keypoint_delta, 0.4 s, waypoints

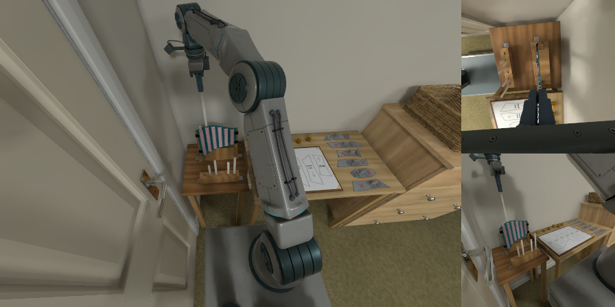R -121 362 632, 0 100 0, -8 0 100, 2. Camera 783, 0 78 63, 100 0 0

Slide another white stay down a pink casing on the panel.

R500634501500501504500501495
